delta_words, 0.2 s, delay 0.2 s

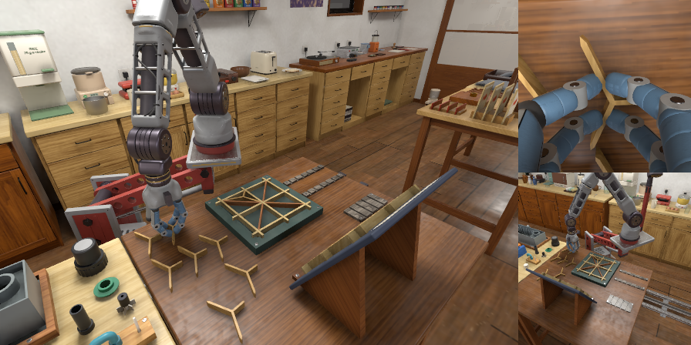R -257 510 589, 0 100 0, 79 0 61, 1, tips 18 -9 146, 18 8 146, -18 8 146, -18 -9 146. Base. Camera 1335, -1 50 86, 100 2 0

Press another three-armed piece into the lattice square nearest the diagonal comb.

R right 38 up 52 away 7 tipnear 1 cw 15 close 1t500512494i500482491m500480490r500520490 B500500500
